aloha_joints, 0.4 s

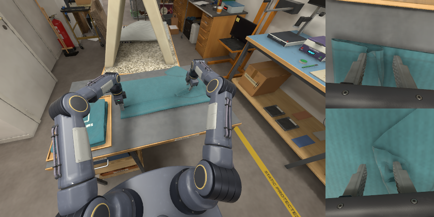R joints 21 65 11 35 -27 64 -101, 697 -405 854, 21 0 -98, -98 0 -21, 42. L joints -4 69 12 47 -31 76 -69, 632 110 848, -9 0 -100, 100 0 -9, 42. Torso joints 504. Base. Head -15 52. Camera 47 -20 1510, 59 -16 -79, -26 -97 0
[-0.074, 1.211, 0.207, 0.819, -0.540, 1.320, -1.203, 0.38, 0.358, 1.143, 0.185, 0.605, -0.473, 1.113, -1.766, 0.38, 0.504, 0.000, 0.000, 0.000, -0.260, 0.908]

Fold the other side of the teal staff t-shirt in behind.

[-0.082, 1.186, 0.204, 0.836, -0.550, 1.287, -1.195, 0.38, 0.354, 1.127, 0.188, 0.613, -0.474, 1.087, -1.764, 0.38, 0.504, 0.000, 0.000, 0.000, -0.259, 0.908]
